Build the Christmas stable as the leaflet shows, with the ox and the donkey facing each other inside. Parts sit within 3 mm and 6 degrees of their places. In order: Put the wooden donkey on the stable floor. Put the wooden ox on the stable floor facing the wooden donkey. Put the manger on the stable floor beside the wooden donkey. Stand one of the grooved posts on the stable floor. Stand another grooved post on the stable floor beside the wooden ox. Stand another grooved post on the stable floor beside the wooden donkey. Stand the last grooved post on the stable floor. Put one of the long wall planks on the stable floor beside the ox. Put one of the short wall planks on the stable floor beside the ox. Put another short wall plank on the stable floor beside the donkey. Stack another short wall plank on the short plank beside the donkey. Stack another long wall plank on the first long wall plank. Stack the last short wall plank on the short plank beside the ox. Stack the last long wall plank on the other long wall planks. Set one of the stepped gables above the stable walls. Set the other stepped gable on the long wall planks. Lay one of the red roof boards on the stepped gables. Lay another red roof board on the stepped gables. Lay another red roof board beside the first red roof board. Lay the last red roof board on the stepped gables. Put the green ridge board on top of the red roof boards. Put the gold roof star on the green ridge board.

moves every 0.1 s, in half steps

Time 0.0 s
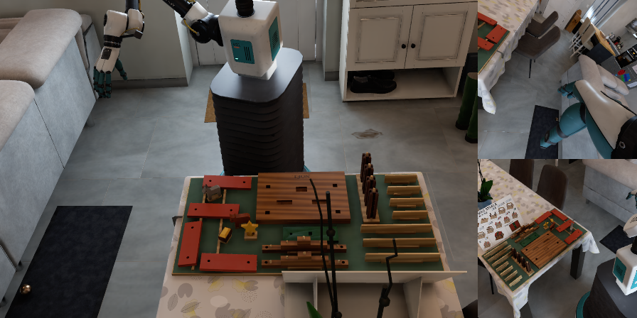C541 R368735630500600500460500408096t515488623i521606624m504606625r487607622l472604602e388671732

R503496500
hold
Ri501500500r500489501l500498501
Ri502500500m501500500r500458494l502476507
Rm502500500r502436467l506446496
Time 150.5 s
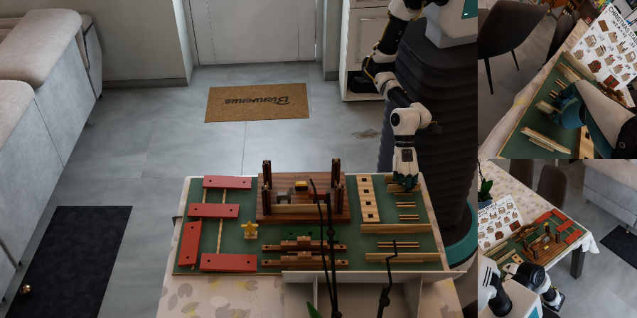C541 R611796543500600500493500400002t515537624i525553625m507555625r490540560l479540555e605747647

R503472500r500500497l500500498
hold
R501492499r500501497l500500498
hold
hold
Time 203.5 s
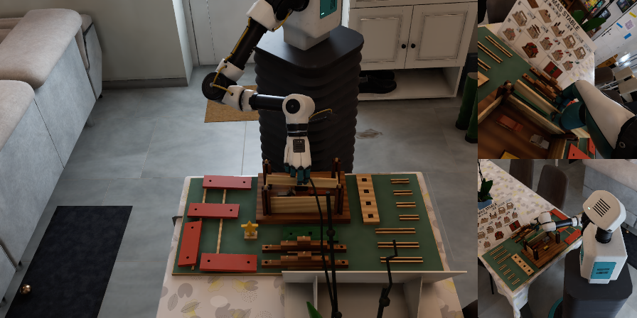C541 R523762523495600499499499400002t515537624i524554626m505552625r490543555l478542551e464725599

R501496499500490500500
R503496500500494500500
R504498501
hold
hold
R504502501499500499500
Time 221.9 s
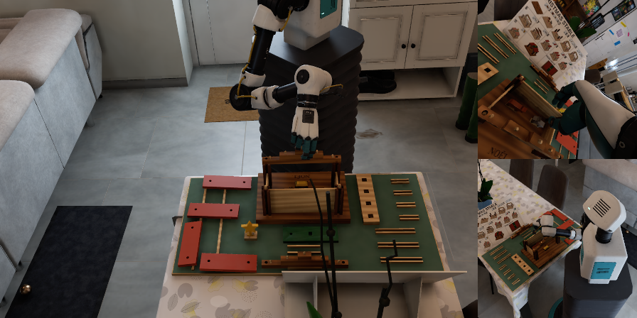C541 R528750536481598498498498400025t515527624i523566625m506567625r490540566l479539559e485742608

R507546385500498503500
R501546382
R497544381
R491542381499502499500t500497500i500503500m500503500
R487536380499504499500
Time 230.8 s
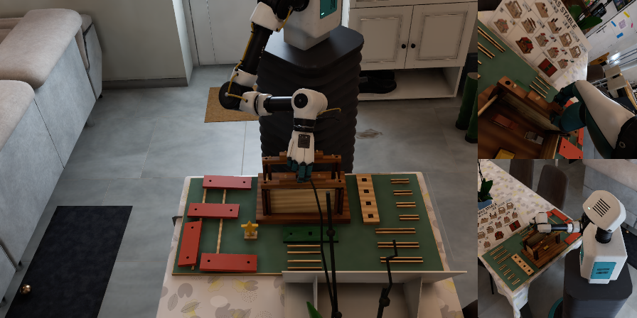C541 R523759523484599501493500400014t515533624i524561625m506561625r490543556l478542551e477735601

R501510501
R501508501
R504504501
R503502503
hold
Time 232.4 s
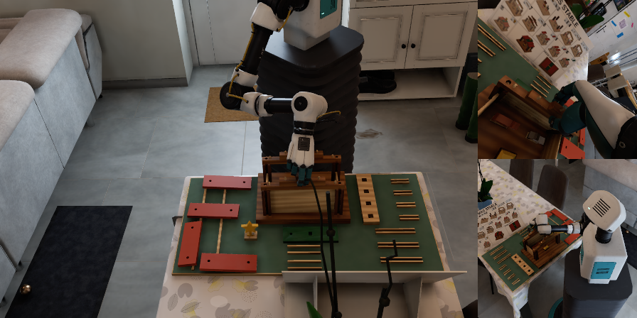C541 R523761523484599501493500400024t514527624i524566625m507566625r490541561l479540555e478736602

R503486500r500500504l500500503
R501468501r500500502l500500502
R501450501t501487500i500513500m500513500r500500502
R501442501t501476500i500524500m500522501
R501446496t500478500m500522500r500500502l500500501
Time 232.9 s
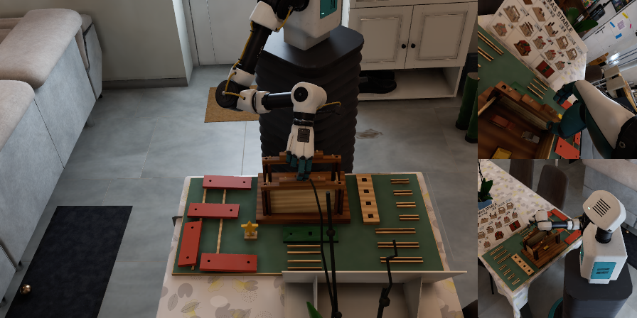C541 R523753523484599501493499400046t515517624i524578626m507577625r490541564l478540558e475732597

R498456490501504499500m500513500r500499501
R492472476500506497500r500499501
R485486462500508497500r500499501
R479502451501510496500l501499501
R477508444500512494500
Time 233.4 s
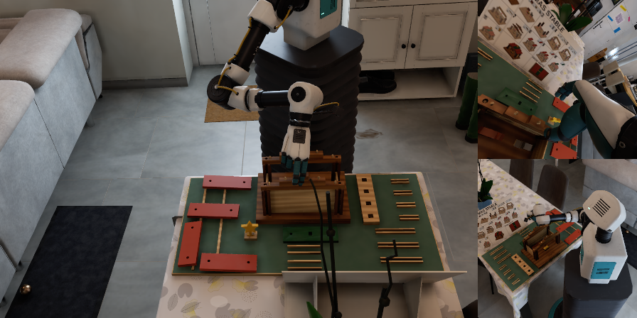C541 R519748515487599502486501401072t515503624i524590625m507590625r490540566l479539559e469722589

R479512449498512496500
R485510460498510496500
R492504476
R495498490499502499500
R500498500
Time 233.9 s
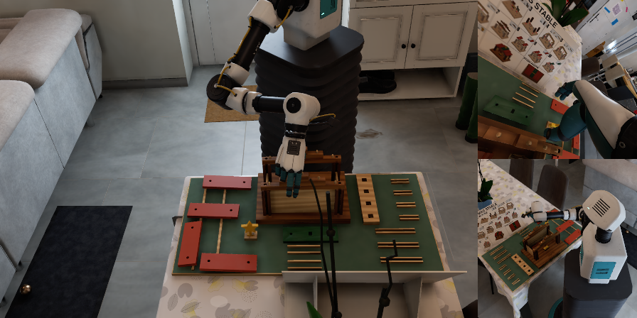C541 R516750507489599503481500402072t515503624i524590625m507590625r490540566l479539560e469720586

hold
hold
hold
B498498501
B495495503
B492492505
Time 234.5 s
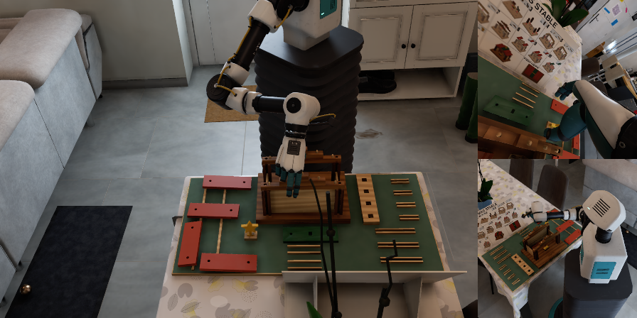C541 R516750507489599502481500402072t515503624i524590625m507590625r490540566l479539560e468720586

B489489506
B486486508
B483482510
B481480511
B479478513
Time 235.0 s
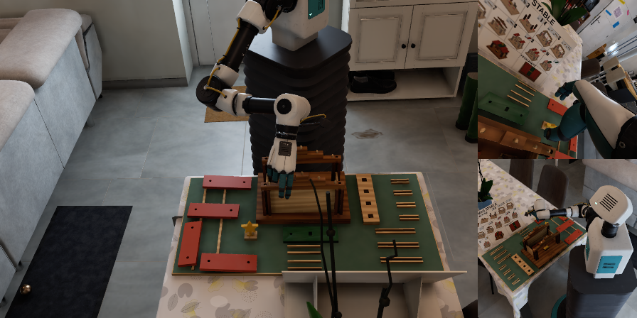C541 R509750507489599502484500401072t515503624i524590625m507590625r490540566l479539560e459720584

B476475514
B473472515
B472471516
B471470518
B470469518
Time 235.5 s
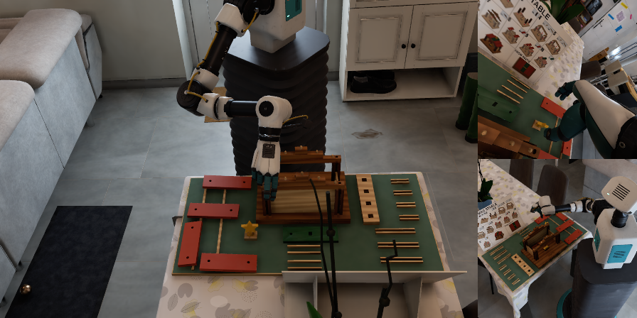C541 R498750505489599501490500401072t515503624i524590625m507590625r490540566l479539560e444720580

B469467518
R501496501 B469468518
B469468518
B469468518
B470468518
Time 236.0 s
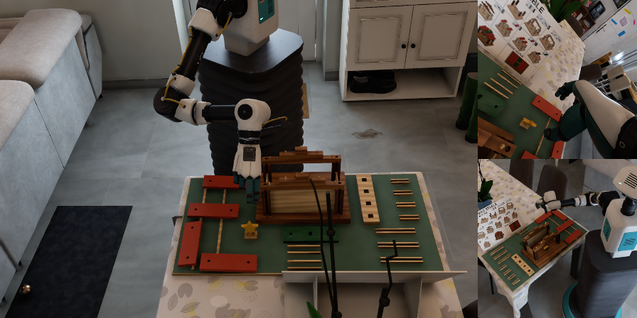C541 R485750503489599501497500400072t515503624i524590625m507590625r490540566l479539560e426720574

B471470517
B472471516
B474473516
B476475514
B478477513
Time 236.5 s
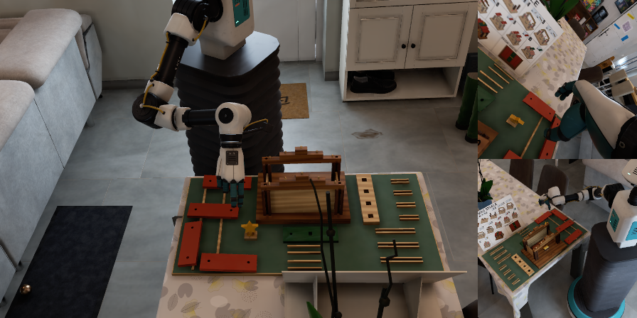C541 R474750501489599500503500400072t515503624i524590625m507590625r490540566l479539560e411720567

B481480511
B483482510
B486486508
B489489507
B492492505
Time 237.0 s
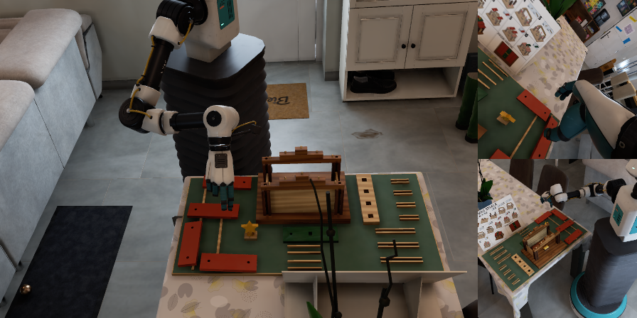C541 R467750499489599500506500400072t515503624i524590625m507590625r490540566l479539560e402720563

B495495503
hold
hold
R502522489500502500500
R500550473500506497500
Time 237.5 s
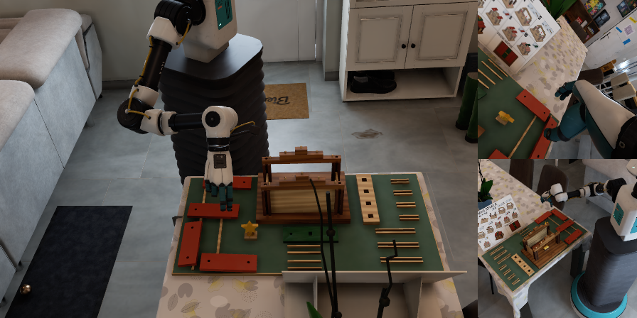C541 R467751498489599499506500400072t515503624i524590625m507590625r490540566l479539560e402721563

R495580458500510497500
R495594449498510496500
R493608448498510496500
R493614448498510496500
R495610458498510496500
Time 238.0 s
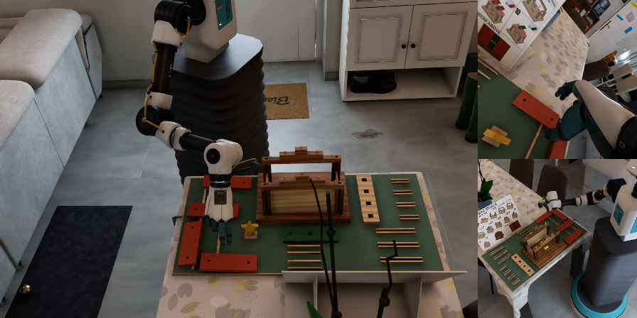C541 R465776485493600501498501400072t515503624i524590625m507590625r490540566l479539560e414732569

R497598470
R499572483497504497500
R498550493
R499526499
R499508501
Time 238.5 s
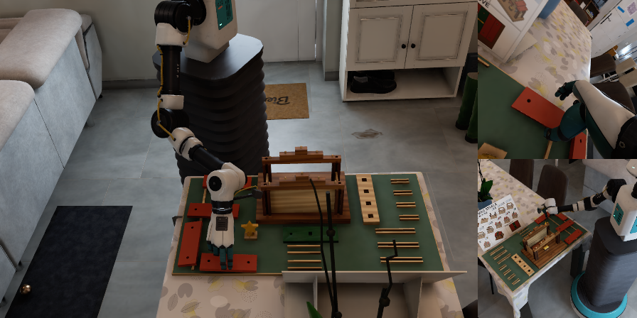C541 R465794481495600501494501400072t515503624i524590625m507590625r490540566l479539560e423736572

R501498501
hold
hold
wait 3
R497496503
hold
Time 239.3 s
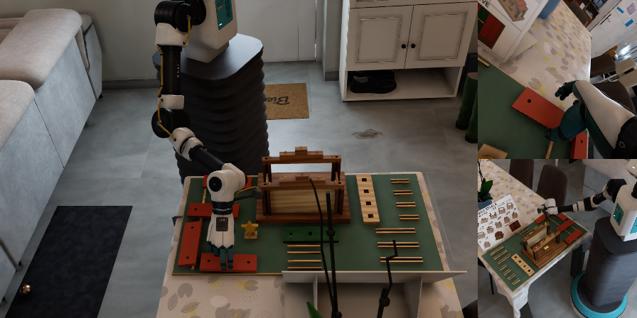C541 R465794481495600500494500400072t515503624i524590625m507590625r490540566l479539560e423736572

hold
hold
R499512501500502503500
R497528500
R499540501
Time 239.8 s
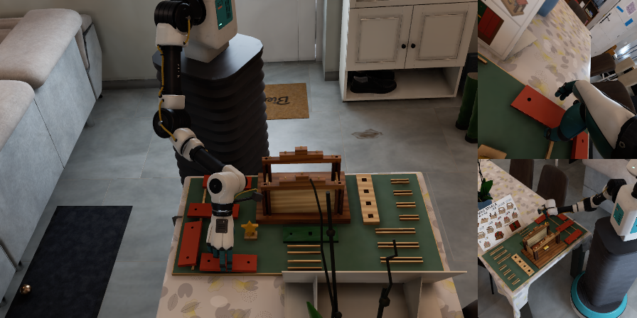C541 R464796481494600501493500400072t515503624i524590625m507590625r490540566l479539560e425737572

R500538503
R500524503
hold
hold
R500496503t500506500i500494500m500495500
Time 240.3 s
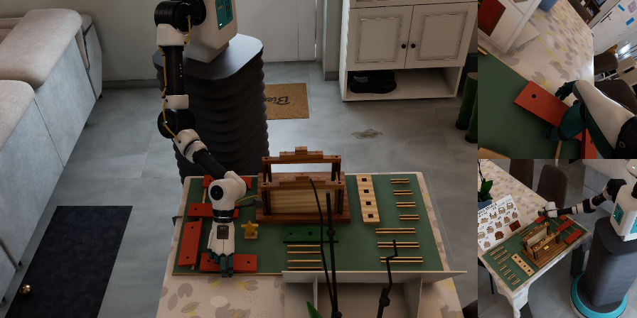C541 R464803481494600501493500400072t515503624i524590625m507590625r490540566l479539560e428737573

hold
Rt500506500i500494500m500495500
Rt500505500i500495500m500495500
Rt500505500i500495500m500495500
Ri500495500m500495500
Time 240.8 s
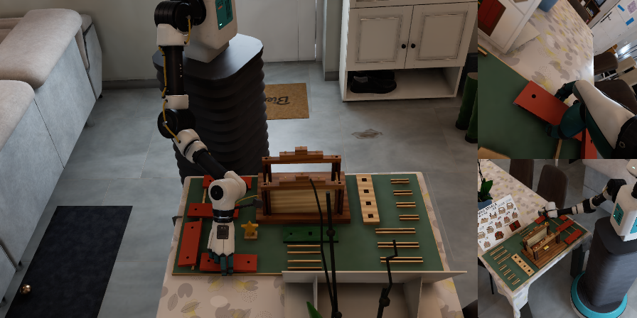C541 R464803481494600501493500400056t515511624i524582625m507582625r490540566l479539560e428737573

R500496503500502500500t500499500i500500501m500495500
Rt501506500i500498500m500498500r500500499
Rt501514499i500495499m499496499r500500497l500500498
Rt501520498i499491499m499494499l501500497
Rm500493498r500500497
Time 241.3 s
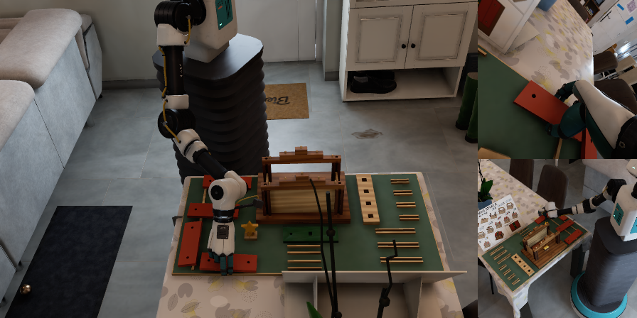C541 R464803481494600501492500400053t515513624i524581625m506581625r490540564l479539557e428738573

Rt501518498i499490499m500491498r500500497l501501497
R500492500r500500497
R500478500r500500497l500500498
R500464503r500500497l500500498
R500460503
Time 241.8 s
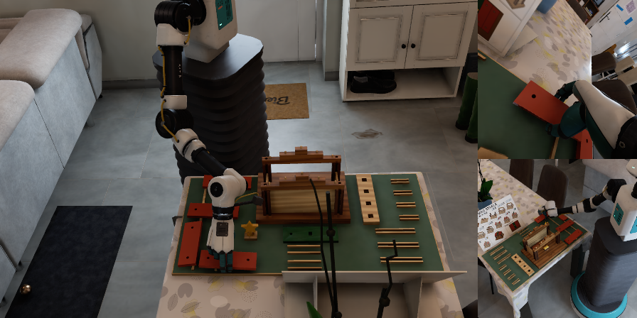C541 R464799480494600501492500400053t515513624i523581625m506581625r491540560l479539554e426737573

R500464503r500501497l500501498
R500476503
R500488503
Rr499501499l500501499
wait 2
R501468501500498500500t500518497r500501499l500501499
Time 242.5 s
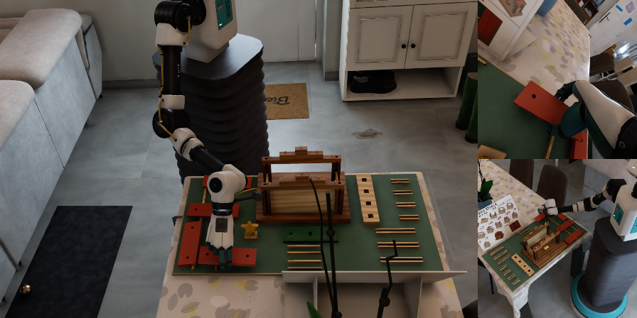C541 R464795481494600501493500400053t515513624i523581625m506581625r490541557l478541552e424736572

R503438506500496500500
R508404512500490500500
R514390526500482500500
R526386543500470500500
R535396559501458499500
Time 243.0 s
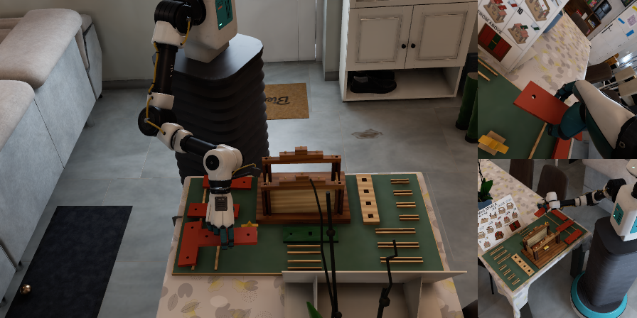C541 R466776484494600499502500400053t514513624i523581625m506581625r490542556l478542551e412731569

R542418570503448497500
R545438576503444497500
R546456577503442497500
R546468577503442497500
R548472578503442497500
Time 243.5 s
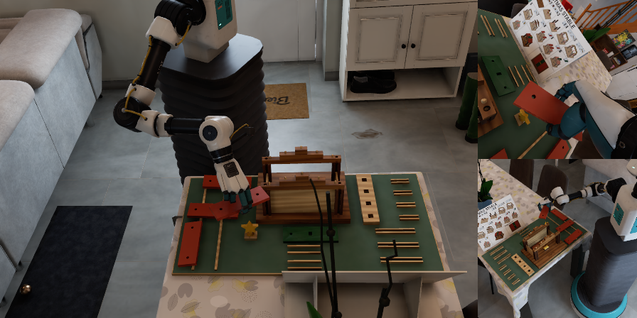C541 R477759503496600498550500413053t514513624i523581625m506581625r490542556l478542551e396719565

R549474577503442497500
R549474577503442497500t502518497r500501500
R549474574503444497500
R548478576504444498500
R549480574504442498500
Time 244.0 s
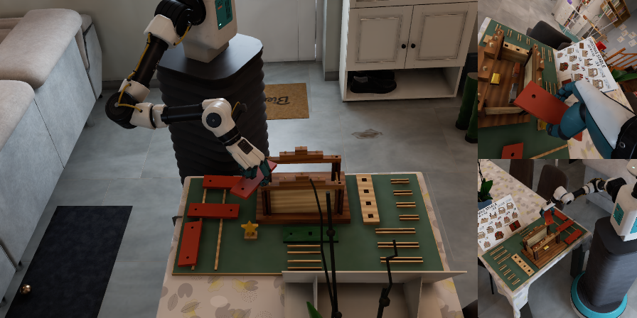C541 R489753522499600498585500447053t514513624i523581625m506581625r490543556l478542551e393714563

R547486573504444498500
R547494570503446497500
R541510562501454499500
R535524551503462500500
R521534533503476500500
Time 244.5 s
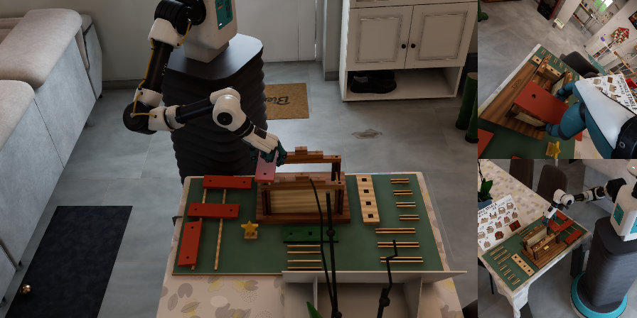C541 R499755538500600500599500488053t514513624i523581625m506581625r490543556l478542551e404728569

R512536519501486499500
R503526508
hold
hold
R501498501
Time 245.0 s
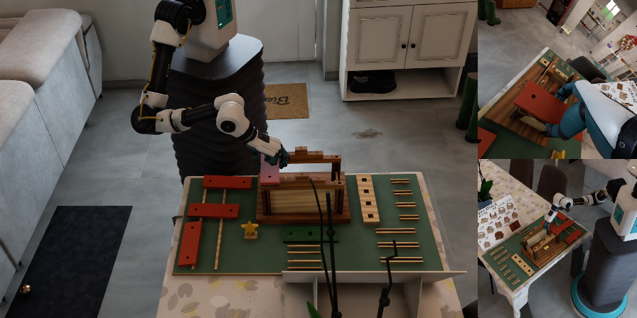C541 R500760540500600501600500494053t514513624i523581625m506581625r490543556l478542551e407733574

hold
hold
hold
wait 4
R501500501501500501500
R500502500503502503500
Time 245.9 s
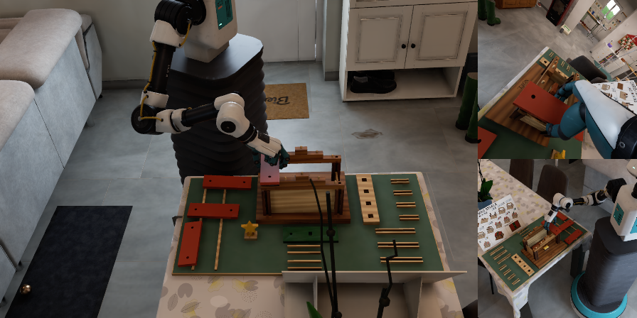C541 R500761540500600501600500494053t514513624i523581625m506581625r490543556l478542551e407733574

R500504500
R500506500
R501512501
R501516501
R503516503
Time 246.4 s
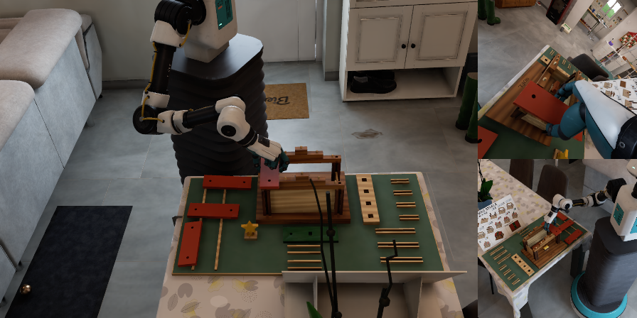C541 R500764540499600502600501493053t514513624i523581625m506581625r490543556l478542551e408734575

R501512501
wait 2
Rt501514499i500493500m500493499
Rt500505500i500498500m500498500
Rt500499500i500501500m500501500
Rt500497500i500503500m500503500
Rt500495500i500505500m500505500
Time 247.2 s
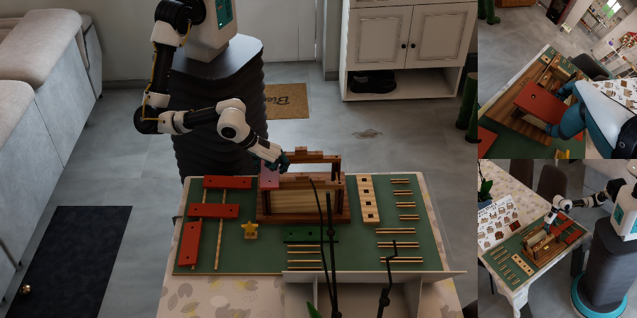C541 R500765540499600502600501493057t515511624i524582625m507583625r490543556l478542551e408735576

Rt500494500i500506500m500506500r500500503l501498502
Rt500496500i500504500m500504500r500499504l500499503
Rr500498507l501498506
R503496503r500499504l500499503
Rr499501503
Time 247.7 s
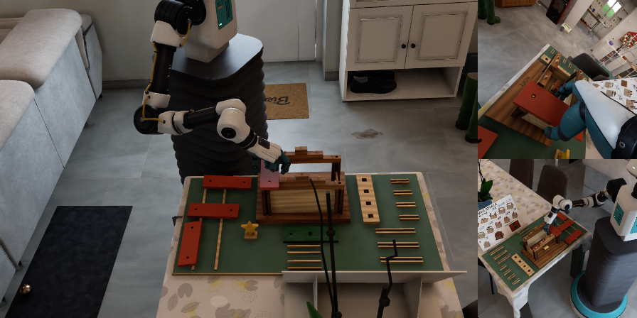C541 R500765540499600502600501493067t515506624i524588625m507588625r490541562l479540556e408735576

R503492503t500501500r500500502l500500502
R501472501r500500502
R501448499
R501434487500498500500r500499501l500500502
R502438474503496500500r500499501
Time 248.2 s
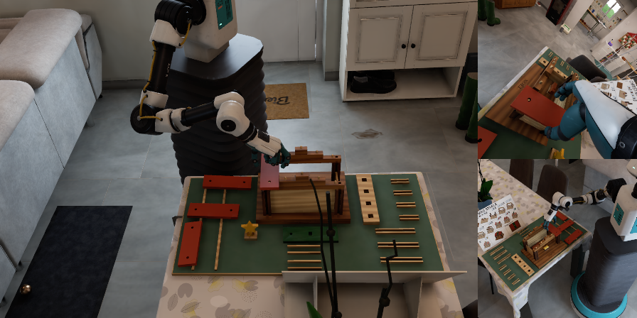C541 R500759539499600502600501493067t515506624i524588625m507588625r490541564l478540558e407730570

R502456450504492501500r500499501
R498476425507490501500r500500501l501499501
R490500401508488500500
R478522391510488498500
R462540393510490495500
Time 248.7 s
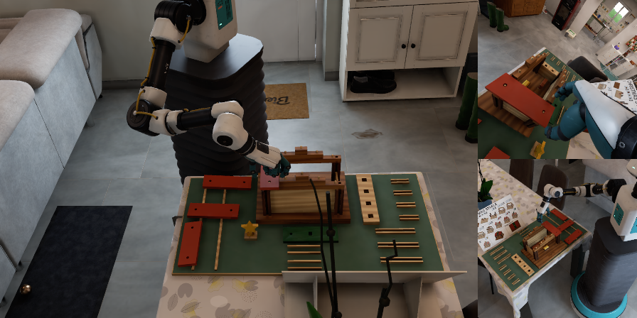C541 R498753522499600507600501502066t515506624i524588625m507588625r490540566l479539560e410719557

R447548403508492494500
R428550416505496491500
R412550431504500490500
R394546450499504489500
R384540467497506489500
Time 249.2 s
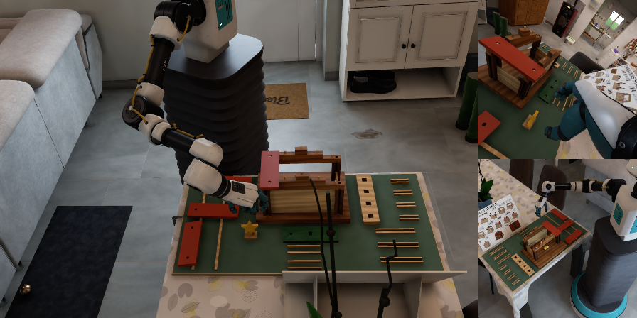C541 R479767499506599514600493505066t515506624i524588625m507588625r490540566l479539560e406711553

R380534486492508490500
R384532500491508492500t500497500i500503500m500503500
R396528511493508493500
R406530514491508495500i500502500
R409538520490508496500
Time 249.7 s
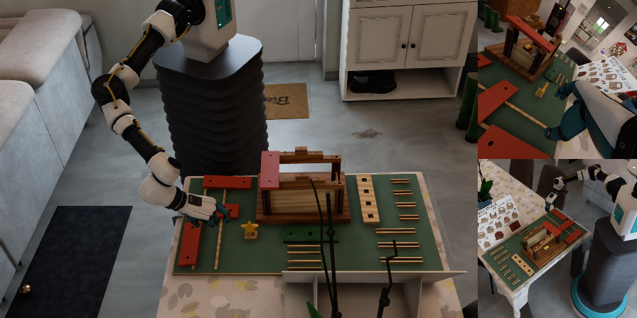C541 R451776497514599506599486499071t514504624i524590625m507590625r490540566l479539560e389690552

R412548523491508498500
R425558523493506499500
R443564521494504497500
R467554516
R485540511
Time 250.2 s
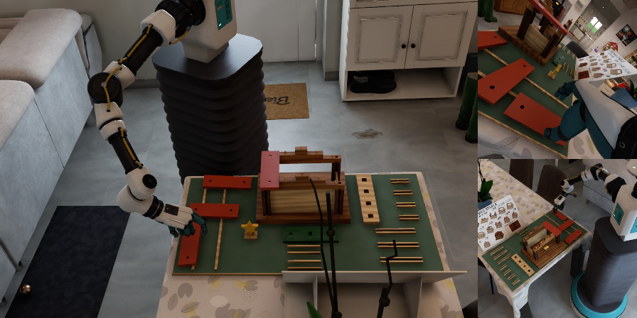C541 R434791501516599499599484495072t515504624i524590625m507590625r490540566l479539560e385693556

R500520506
hold
R503498503
hold
hold
hold
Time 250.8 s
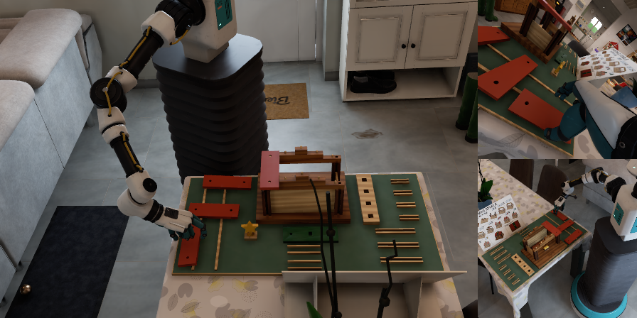C541 R434794501516599499599484496072t515504624i524590625m507590625r490540566l479539560e386698558

hold
R503494503
hold
R501494501
R500494503
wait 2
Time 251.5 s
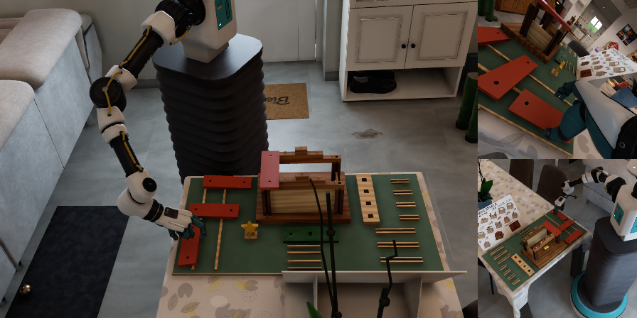C541 R433794501516599499599484496072t515504624i524590625m507590625r490540566l479539560e385697557

R500510503499502501500
R499526504499504501500
R499534504
R500532503
R501520501
